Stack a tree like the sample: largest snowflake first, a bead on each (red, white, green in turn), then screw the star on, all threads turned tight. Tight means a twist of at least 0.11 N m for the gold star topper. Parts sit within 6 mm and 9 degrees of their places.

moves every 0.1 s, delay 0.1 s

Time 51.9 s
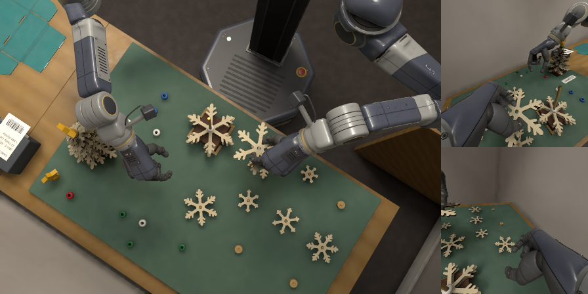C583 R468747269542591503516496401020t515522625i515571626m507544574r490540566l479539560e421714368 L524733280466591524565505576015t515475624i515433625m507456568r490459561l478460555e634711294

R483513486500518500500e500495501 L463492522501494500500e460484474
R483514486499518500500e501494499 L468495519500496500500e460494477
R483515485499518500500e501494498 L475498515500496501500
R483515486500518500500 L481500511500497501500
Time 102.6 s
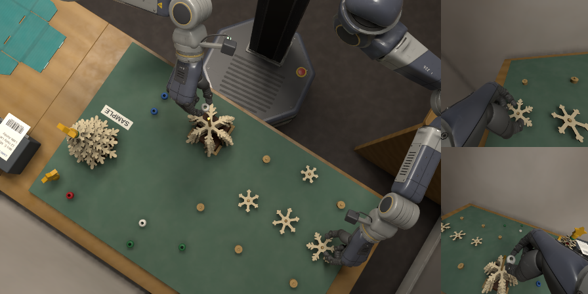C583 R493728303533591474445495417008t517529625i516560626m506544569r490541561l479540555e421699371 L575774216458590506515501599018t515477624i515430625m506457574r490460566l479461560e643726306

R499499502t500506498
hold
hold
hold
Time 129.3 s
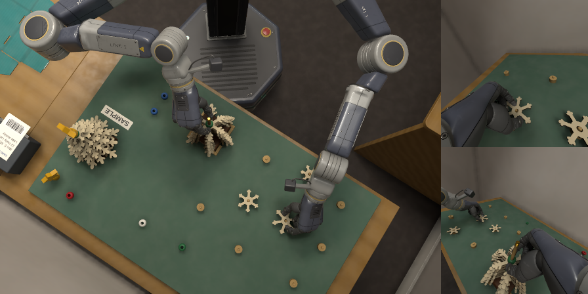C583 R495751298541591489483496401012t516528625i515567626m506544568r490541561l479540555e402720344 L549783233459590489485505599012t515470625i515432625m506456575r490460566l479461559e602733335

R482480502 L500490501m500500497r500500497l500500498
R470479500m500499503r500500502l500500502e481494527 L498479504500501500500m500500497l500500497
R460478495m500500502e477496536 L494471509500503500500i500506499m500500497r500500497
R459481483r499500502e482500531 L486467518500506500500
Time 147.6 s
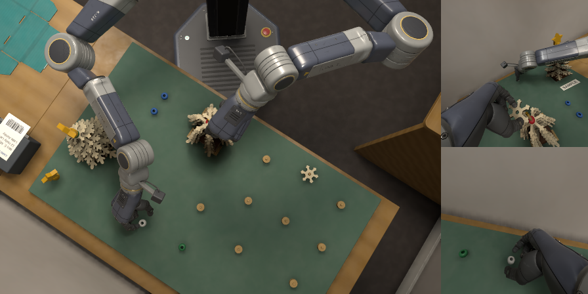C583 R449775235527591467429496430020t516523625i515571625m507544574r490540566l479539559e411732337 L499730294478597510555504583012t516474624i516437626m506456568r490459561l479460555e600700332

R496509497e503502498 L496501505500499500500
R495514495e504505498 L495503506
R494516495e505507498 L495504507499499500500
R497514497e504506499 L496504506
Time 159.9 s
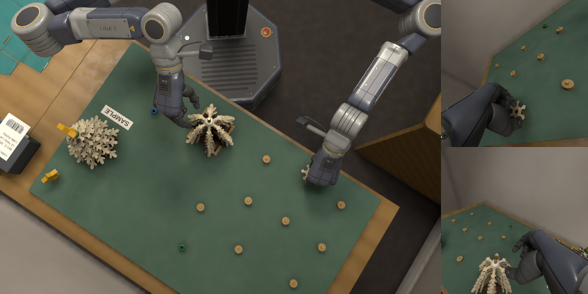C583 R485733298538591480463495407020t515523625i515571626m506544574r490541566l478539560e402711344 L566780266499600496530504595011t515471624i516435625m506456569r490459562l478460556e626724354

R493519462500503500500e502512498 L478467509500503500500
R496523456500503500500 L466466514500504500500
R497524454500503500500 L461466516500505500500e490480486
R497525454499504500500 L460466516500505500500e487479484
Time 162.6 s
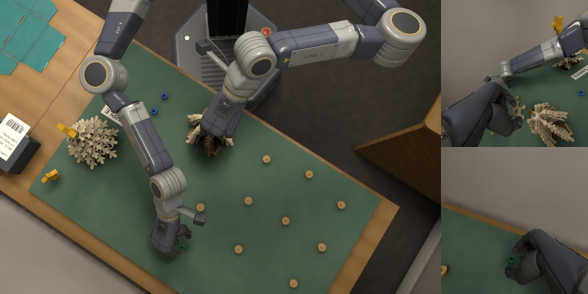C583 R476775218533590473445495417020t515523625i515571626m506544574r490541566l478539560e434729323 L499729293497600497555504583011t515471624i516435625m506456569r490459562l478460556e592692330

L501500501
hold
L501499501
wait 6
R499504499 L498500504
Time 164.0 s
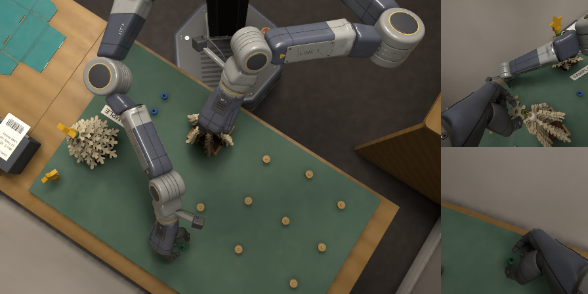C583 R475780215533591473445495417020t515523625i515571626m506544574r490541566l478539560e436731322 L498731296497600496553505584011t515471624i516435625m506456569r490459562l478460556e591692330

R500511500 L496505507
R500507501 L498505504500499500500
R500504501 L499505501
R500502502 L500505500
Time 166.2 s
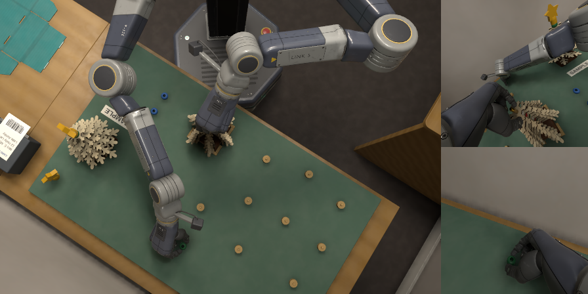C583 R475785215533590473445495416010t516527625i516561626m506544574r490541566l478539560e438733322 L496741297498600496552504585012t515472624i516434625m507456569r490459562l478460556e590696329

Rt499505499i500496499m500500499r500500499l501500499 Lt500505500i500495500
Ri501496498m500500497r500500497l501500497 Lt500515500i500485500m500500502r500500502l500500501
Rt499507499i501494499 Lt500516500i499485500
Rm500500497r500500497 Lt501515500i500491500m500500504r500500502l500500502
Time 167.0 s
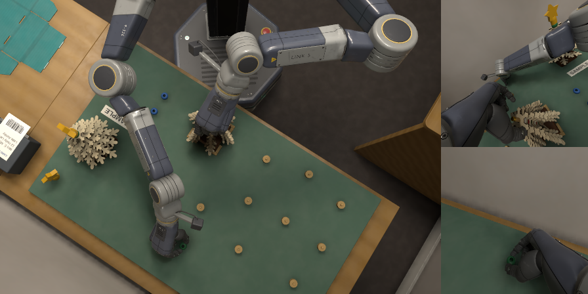C583 R474785215533590473445495416009t516528625i516559626m506544569r491541562l479540556e438733322 L496741297498600496552504585040t515492624i515419625m507456574r490459565l478460559e590696329

R500498501 L501500502t500499500i500501500
R500494502e500494498 Lt500498500
R500489503 L501499502t500498500
R500485505 Lt500498500m500500501
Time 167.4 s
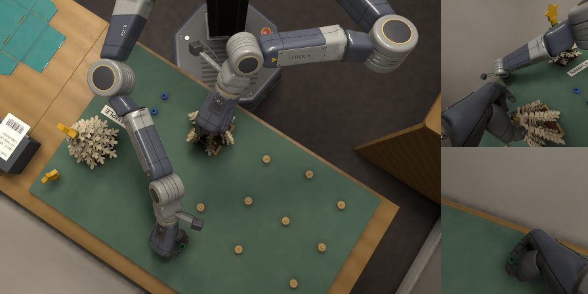C583 R474783215533591473445495417009t515528625i516560626m506544569r491541562l479540555e437732322 L496741297498600496552504585037t515490624i515420625m507456574r490459565l479461559e590696329

R501481507 Lr500501501
R502479510500499500500 L501499502t500499500
R504480517t502506498m500500499r499500499 L501494502t500499501e499496501
R505480524500498500500 L502487501e499493502
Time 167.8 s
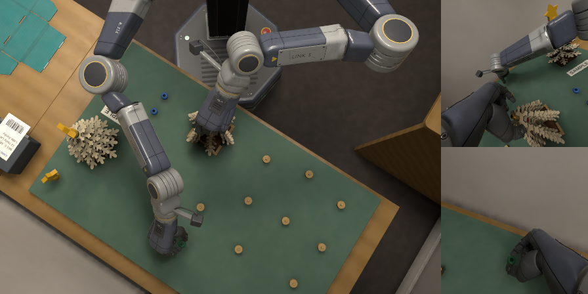C583 R475776218533590473446495416009t515528625i516560626m506544569r490541561l479540555e433730323 L496741298498600496552504585034t515487624i515420625m507456575r490460566l479461559e590696329

R505480528 L507483497e505493504
R505480530501498500500 L514481494
R506481530501497500500e483493508 L525480492
R506481529e484491508 L535482493501500502500t500497499i500502500
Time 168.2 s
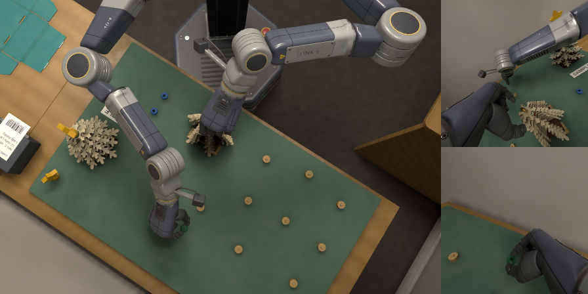C583 R477767230534591474448495415009t516528624i516560626m506544568r490541561l479540555e424728327 L500734295498600496552505585034t515487625i515420625m507456575r490460566l479461559e593692331

R506481530500498500500e486492507 L541487505503500504500t500496499i500504500m500500499r500499499
R507481530500498500500 L542492520504501506500t500498499i500502500m499500500
R506480530500498500500 L541496529504501508500t500497500i500504500m500500499r500500499
R506480530501497500500 L540498532505500508500t500501500i500499500m500501500r500500501e544521534
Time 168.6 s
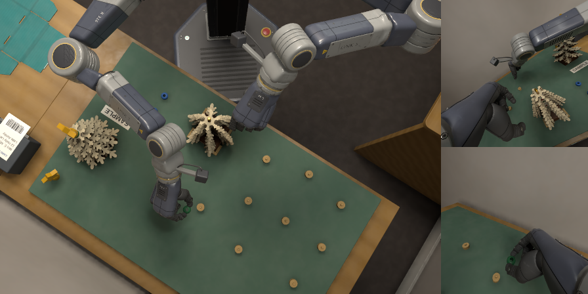C583 R480759243535590475450495413009t516528624i516560626m506544568r490541561l479540555e417724331 L518728299490600500553505585029t515484624i515423625m506456574r490459566l479461559e609695339

R505481530501497500500 L540500533506500508500i500499500e541524538
R505481529500498500500 L539500534505501508500e537527542
R505480529500498500500 L539500534505501508500
R506481530501498500500e494490504 L539500533506501507500m500499500
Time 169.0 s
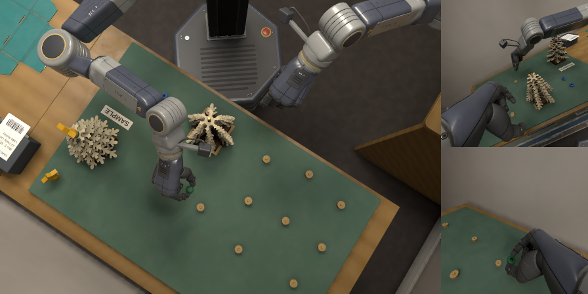C583 R482751256535590476453495412009t516528624i516560626m506544568r490541561l479540555e412721334 L535728313478597507552505585030t515484624i515422625m506457574r490460567l479461559e628706356

R505481530500498500500e493489505 L537499531506501507500
R505481529500497500500e494489505 L533499528505501507500
R505481529e494491504 L528500525504500506500
R505481529501498500500e495491503 L524500521504500505500
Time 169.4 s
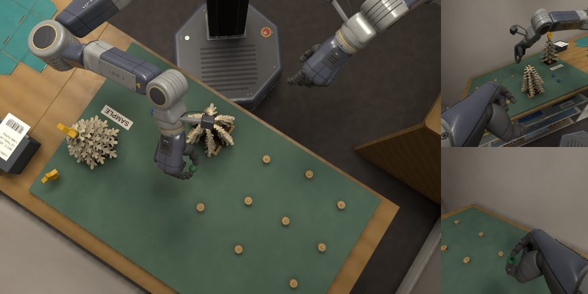C583 R485742268536591478456495410009t516528624i516560626m506544568r490541561l479540555e409717337 L551728326468593514552505585030t515485624i515422625m506456574r490460567l479461559e637719376

R504481529501498500500e497491502 L519500516503501504500
R504481529500498500500e497489503 L514499512502501502500
R505483529500498500500e498489502 L509500509502500501500
R505485527500498500500e500489501 L506500507501500501500
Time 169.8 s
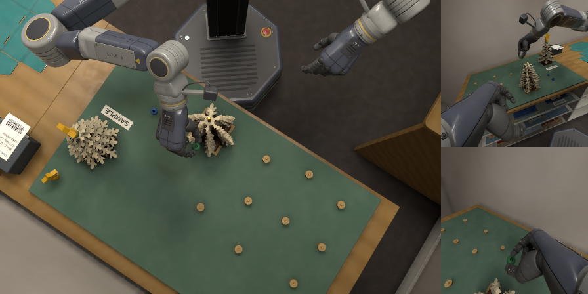C583 R487734281537590478459495409009t516528624i516560626m506544568r490541561l479540555e407712338 L558728333463591518552505585030t515485624i515422625m506456574r490460567l479461559e639728387

R504488526500498500500 L503500504
R504490525501498500500
R503492523501498500500
R503495521
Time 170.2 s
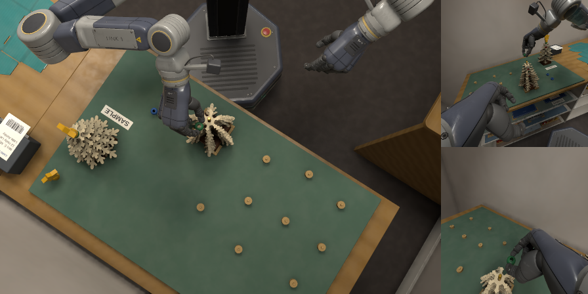C583 R490729292537591480461495408009t516528624i516560626m506544568r490541561l479540555e407708339 L560728334462591518552505585030t515485624i515422625m506456574r490460567l479461559e639729390

R502497518500499500500
R502499515
R502500512500499500500e500495501
R502500510e501496500
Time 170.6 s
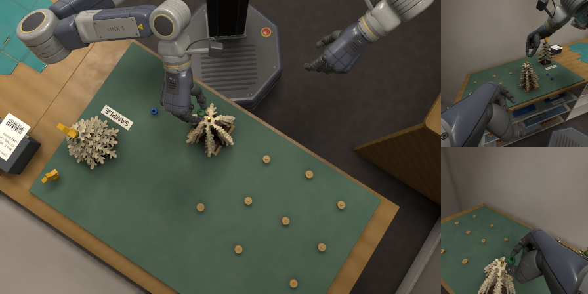C583 R491728299538591480463495407009t516528624i516560626m506544568r490541561l479540555e407707338 L559728334462591519552504585030t515485624i515422625m506456574r490460567l479461559e639729389

R501500508
R501500505
R500500503
R499500502500499500500
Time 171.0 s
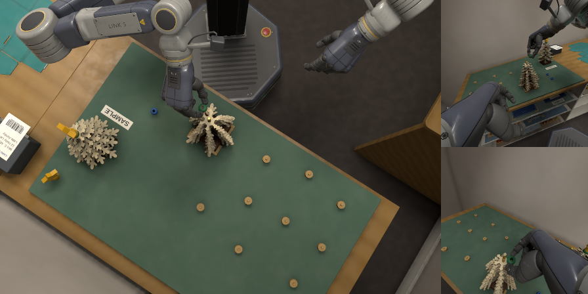C583 R492728302538591481463496407009t516528624i516560626m506544568r490541561l479540555e408706338 L559728334462591519552504585030t515485624i515422625m506456574r490460567l479461559e639729389

hold
hold
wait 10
R501500498
R504501495
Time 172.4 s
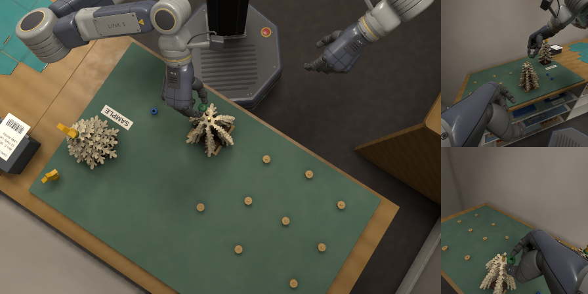C583 R491728302538591481464496407009t516528624i516560626m506544568r490541561l479540555e407707339 L559728334462591518552504585030t515485624i515422625m506456574r490460567l479461559e639729389

R506503493
R507503492
R506503494
R504504496
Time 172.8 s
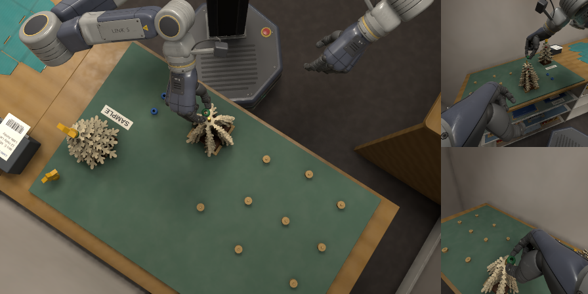C583 R494729299538591481464496407009t516528624i516560626m506544568r490541561l479540555e409707336 L559728334462591518552504585030t515485624i515422625m506456574r490460567l479461559e639729389

R502504498
R500504499
R499504500
R499504500
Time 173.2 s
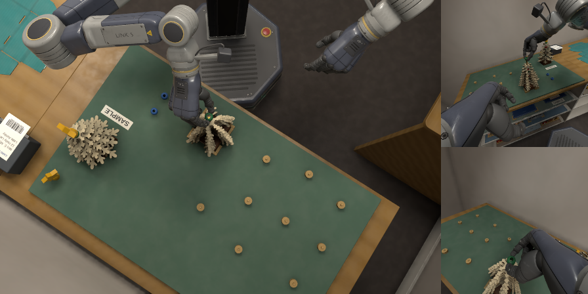C583 R495731297538591481464496407009t516528624i516560626m506544568r490541561l479540555e410708335 L559728334462591518552504585030t515485624i515422625m506456574r490460567l479461559e639729389

R499503500
R499502500
R500502501
R500502502
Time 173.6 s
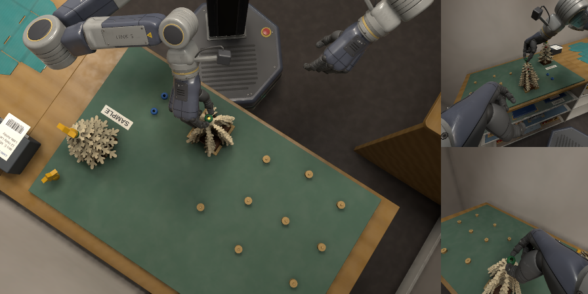C583 R495733296538591481464496407009t516528624i516560626m506544568r490541561l479540555e410709336 L559728334462591518552504585030t515485624i515422625m506456574r490460567l479461559e639729389

Re499497501
hold
hold
hold
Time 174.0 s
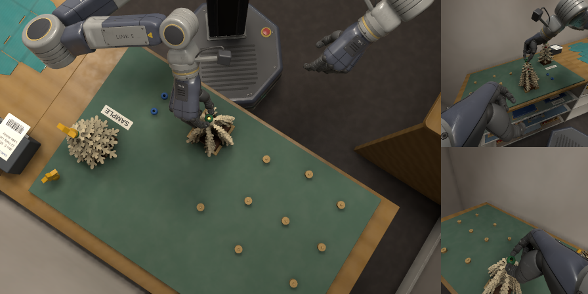C583 R495734297538591481464495407009t516528624i516560626m506544568r490541561l479540555e410708336 L559728334462591519552504585030t515485624i515422625m506456574r490460567l479461559e639729390

R500506501
R500511501
R499511501
R499507501t500504499i500496498
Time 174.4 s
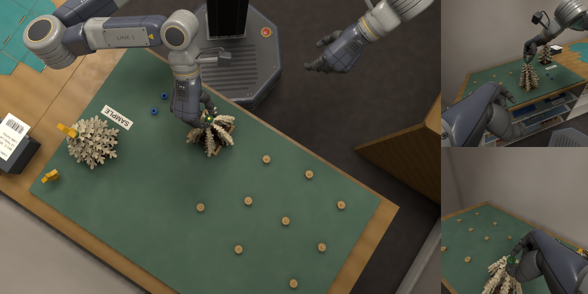C583 R495736297538591481464496407009t516528624i516560626m506544568r490541561l479540555e410710336 L559728334462591518552504585030t515485624i515422625m506456574r490460567l479461559e639729390

R500504502t500501500i500499500
Rt500499500i500501500
R500499503t500498500i500502500
R500498503t500497500i500503500
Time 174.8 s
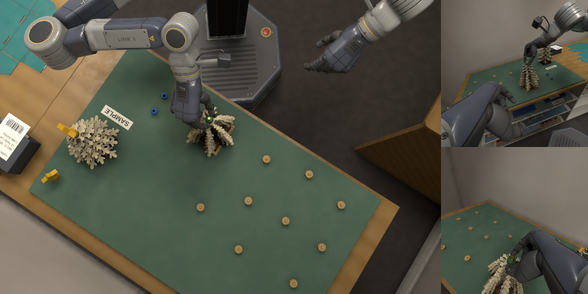C583 R495739297538591481464496407010t516527625i516561626m506544568r490541561l479540555e409711336 L559728334462591518552504585030t515485624i515422625m506456574r490460567l479461559e639729390

R500493503t500496500i499504500
R499487502t500495500i500511499m500500502r500500502l500500502
R492483504t500498500i500508499
R483481506i500505500m500500502r500500502e487494513
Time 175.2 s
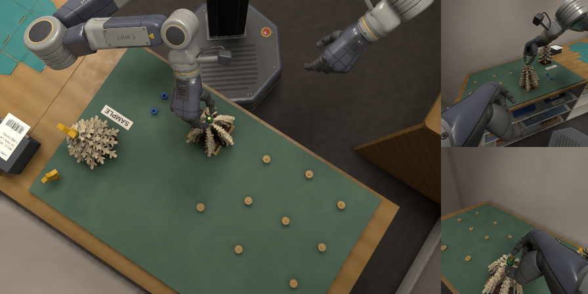C583 R495736298538591481464495407017t516523624i515566626m506544569r490541561l479540556e410710336 L559728334462591519552504585030t515485624i515422625m506456574r490460567l479461559e639729390

R470480506500499500500t499501500m500500502r500500502l500500502e477498525
R460481503501497501500m500500502r500500502e470506534
R456487491501493502500i500499500m500500502
R457494477501490504500m500500502r500499501
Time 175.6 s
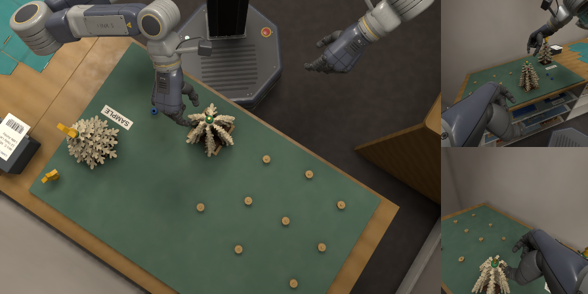C583 R483727299537591482466496406020t515523624i515571626m506544571r490541564l478540558e401710346 L560728334462591519552505585030t515485624i515422625m506456574r490460567l479461559e639729390

R458498470502489505500m500500502r500499501l501499501
R459499468502489505500e491514516 L500500500
R460499469501488505500m500500501r500500501e495510510
R460499469500488505500e498506505
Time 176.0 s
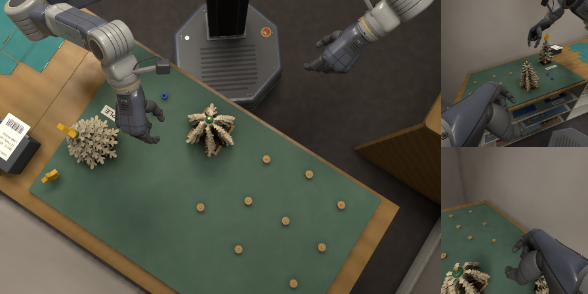C583 R464726288534594491481497402019t515523624i515571626m506544573r490540565l479539559e394718357 L559728333462591518552504585030t515485624i515422625m506456574r490460567l479461559e639729389

R459499469500488505500e499503502
R459501470500488506500e501501498
R459503472500488506500e503500494
R458506474499487506500e504502493
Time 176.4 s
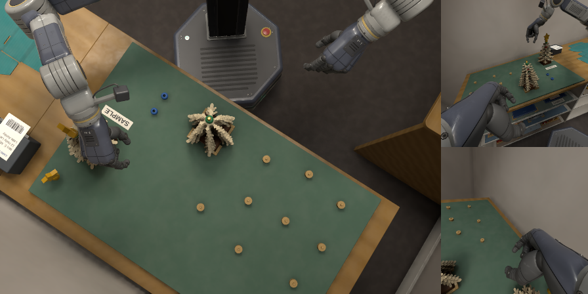C583 R446726274528596498500498400019t515523624i515571626m506544574r490540566l479539560e394719357 L559728334462591518552504585030t515485624i515422625m506456574r490460567l479461559e639729389

R456510479499487506500e504502493
R455515484499487506500e503502495
R455520490499487506500e502504497
R457524495498487506500e501507499
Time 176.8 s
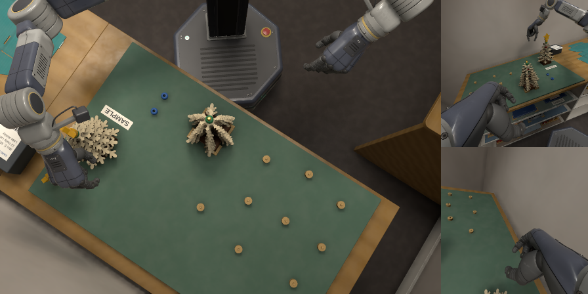C583 R426731265520598502520498402019t515523624i515571626m506544574r490540566l479539560e395720355 L559728334462591518552504585030t515485624i515422625m506456574r490460567l479461559e639729389

R459528500498487506500e500508501
R460530504498488505500
R460530506498488505500
R461531507498488505500
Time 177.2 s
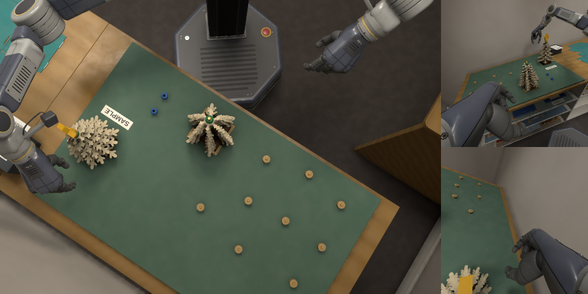C583 R407743264512599503538499408019t515523624i515571626m506544574r490540566l479539560e395723355 L559728334462591518552504585030t515485624i515422625m506456574r490460567l479461559e639729389

R464529506498489505500
R467527506498490505500
R471523506498490504500
R476520505498492503500
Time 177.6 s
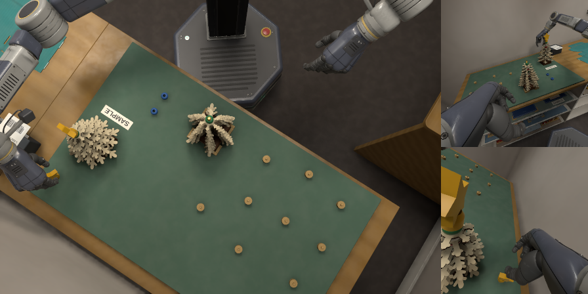C583 R390756267505600502553499415019t515523624i515571626m506544574r490540566l479539560e396726355 L559728334462591518552504585030t515485624i515422625m506456574r490460567l479461559e639729389

R481515504498494503500
R485511504499495503500
R490507503499497502500
R495504501499498501500
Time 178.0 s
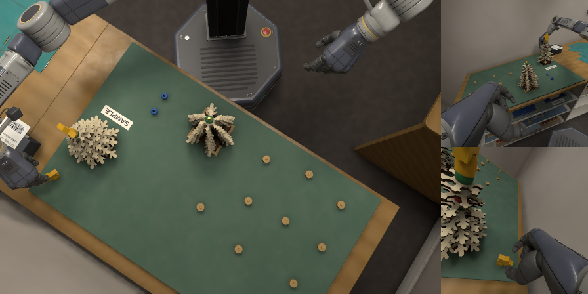C583 R381764268501600500562500421019t515523624i515571626m506544574r490540566l479539560e398726352 L559728334462591518552504585030t515485624i515422625m506456574r490460567l479461559e639729389

R498502501
hold
hold
hold
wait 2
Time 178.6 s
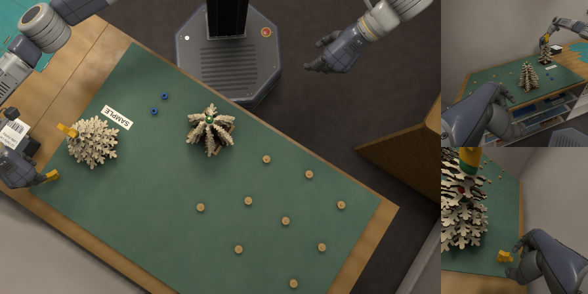C583 R379766268500600500563500422019t515523624i515571626m506544574r490540566l479539560e398726351 L559728334462591519552504585030t515485624i515422625m506456574r490460567l479461559e639729389

hold
R501498501
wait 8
L495499497502500500500t500508500i500492500
L489498492503499500500t500516500i500484500
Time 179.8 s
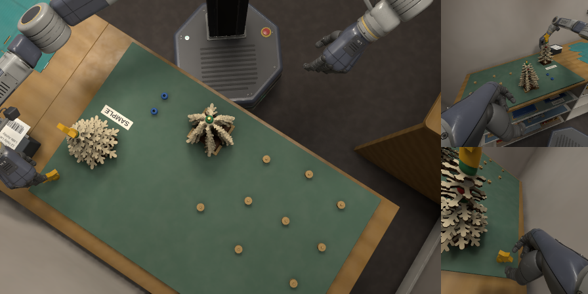C583 R379765268500600500563500422019t515523624i515571626m506544574r490540566l479539560e398726351 L559728334462591518552504585030t515485624i515422625m506456574r490460567l479461559e639729389

L480498484505498499500t500523500i500480500
L472497476507498498500t500521499i500481499
L465496471509498497500i500488498
Re501500499 L462496469510497497500e481465447
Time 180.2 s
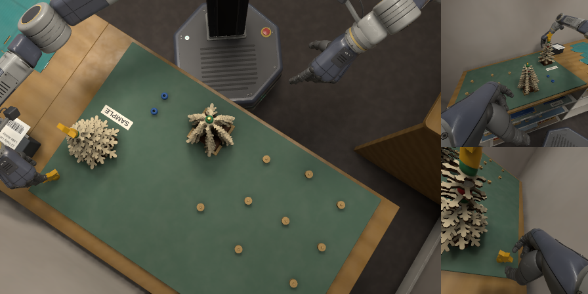C583 R379765268500600500563500422019t515523624i515571626m506544574r490540566l479539560e398726351 L551727327463590525551497586065t515508624i515400625m506456574r490460567l479461559e637721376

L461496468510496498500e475466450
R501499502e499497500 L462495468509496498500i500499500
L463495469509496498500
L463496469510496498500
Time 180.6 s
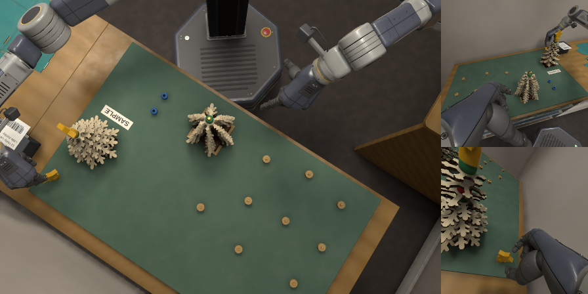C583 R379766268500600500563500423019t515523624i515571626m506544574r490540566l479539560e398725352 L533725313466586537546481586072t515513623i515394624m506456574r490460567l479461559e626706354

L465497470509496498500
L468497473508497499500
L473497477507497499500
L478497481506497499500e469491482
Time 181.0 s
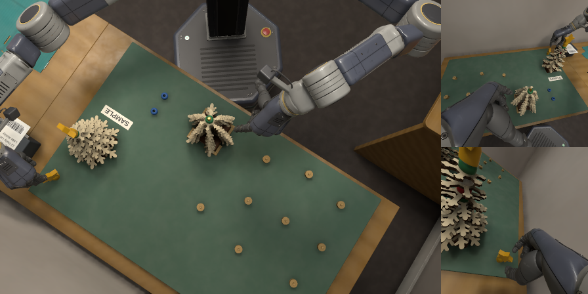C583 R379766268500600500563500422019t515523624i515571626m506544574r490540566l479539560e398725352 L517724300467581548541466585072t515513623i515394624m506456574r490460567l479461559e609700337

L484498486504498499500
L488498491503498500500
L491499494502499500500
L494499495501499500500
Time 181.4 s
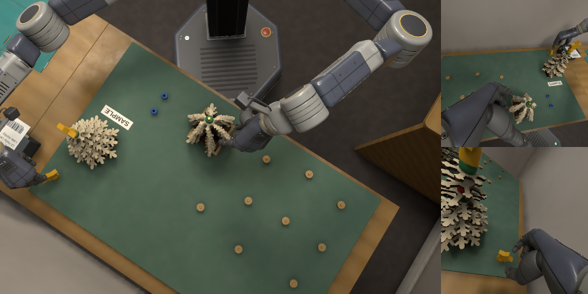C583 R379765268500600500563500422019t515523624i515571626m506544574r490540566l479539560e398725352 L509723293466578553538459583072t515513623i515394624m506456574r490460567l479461559e598698331

hold
L500499501500500500500
hold
hold
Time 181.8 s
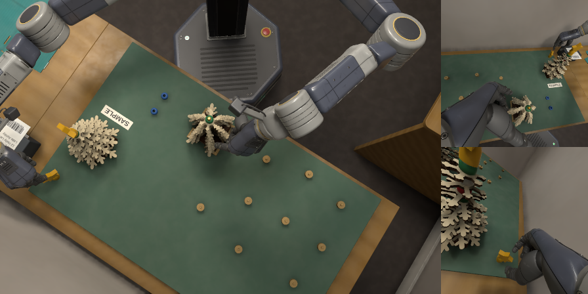C583 R379765268500600500563500422019t515523624i515571626m506544574r490540566l479539560e398725352 L507722292466577554537458583072t515513623i515394624m506456574r490460567l479461559e595698330

hold
hold
L502499501
L503499501
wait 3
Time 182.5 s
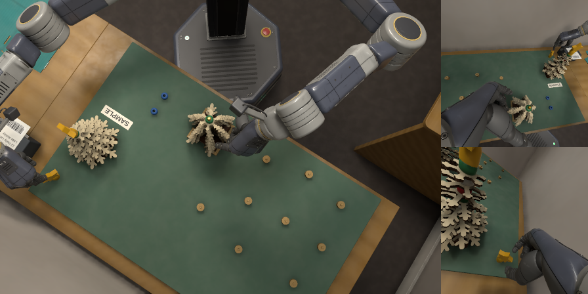C583 R379765268500600500563500422019t515523624i515571626m506544574r490540566l479539560e398725352 L507722291466577554537458583072t515513623i515394624m506456574r490460567l479461559e595698330

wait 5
L499505505
L498511508
L498515511
L497517513
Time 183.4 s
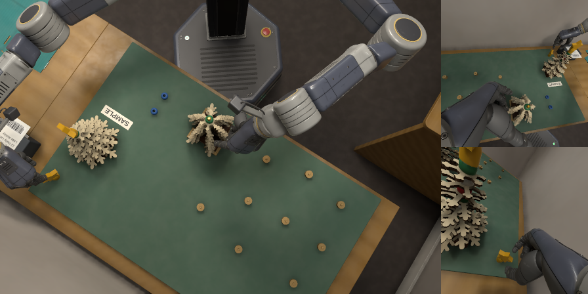C583 R379765268500600500563500422019t515523624i515571626m506544574r490540566l479539560e398725352 L506726293466577554537458583072t515513623i515394624m506456574r490460567l479461559e596699330

L497517513
L497516511e504506501
L498512508e503503501
L499507506
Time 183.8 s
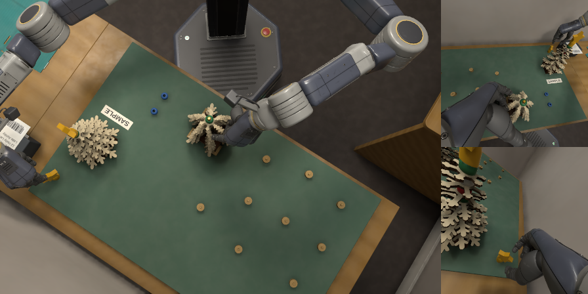C583 R379765268500600500563500423019t515523624i515571626m506544574r490540566l479539560e398725352 L505733298466577554537458583072t515513623i515394624m506456574r490460567l479461559e599702331

L500504506
L500503506
L499503506
L499502506
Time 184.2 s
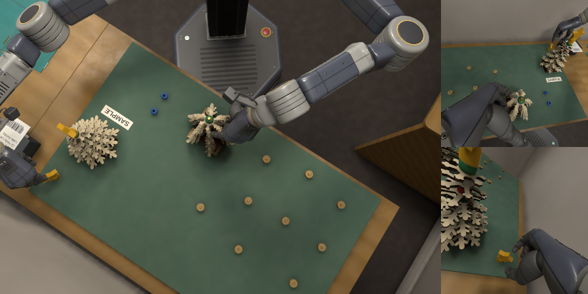C583 R379765268500600500563500422019t515523624i515571626m506544574r490540566l479539560e398725352 L504735300466577554537458583072t515513623i515394624m506456574r490460567l479461559e600703331

L500502506
L500502506
L502501504
L504500503
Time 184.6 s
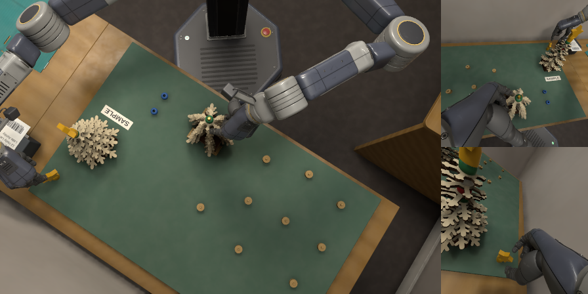C583 R379765268500600500563500422019t515523624i515571626m506544574r490540566l479539560e398725352 L503736302466577554537458583072t515513623i515394624m506456574r490460567l479461559e600704331

L504499503
L504499502
hold
hold
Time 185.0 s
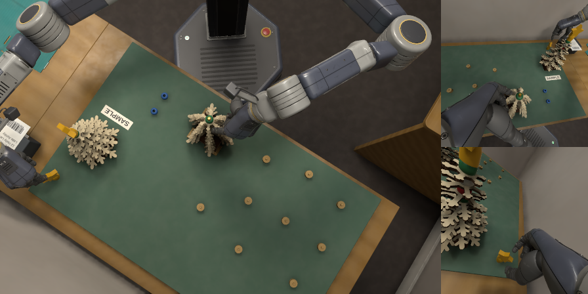C583 R379765268500600500563500422019t515523624i515571626m506544574r490540566l479539560e398725352 L505736303466577554537458583072t515513623i515394624m506456574r490460567l479461559e601704332

L501500502
hold
hold
L502499502
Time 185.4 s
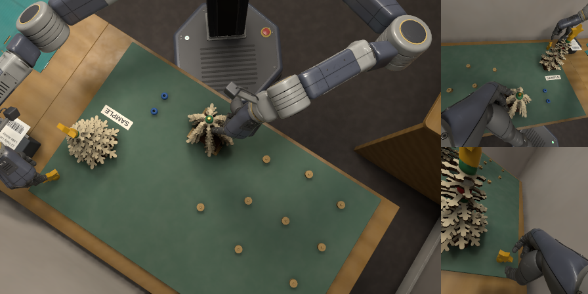C583 R379765268500600500563500422019t515523624i515571626m506544574r490540566l479539560e398725352 L505737303466577554537458583072t515513623i515394624m506456574r490460567l479461559e602704332

L503499502
L503499502
hold
L501499499
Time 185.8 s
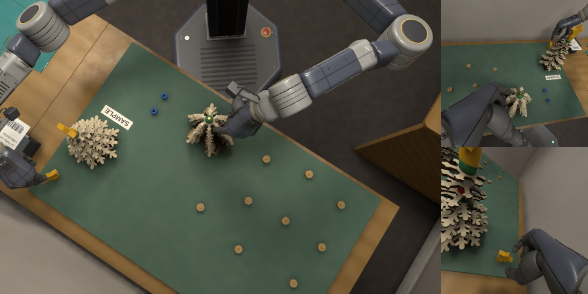C583 R379765268500600500563500422019t515523624i515571626m506544574r490540566l479539560e398725352 L506736303466577554537458583072t515513623i515394624m506456574r490460567l479461559e602704332

L501498496
L502498495
L502497495
L504493494
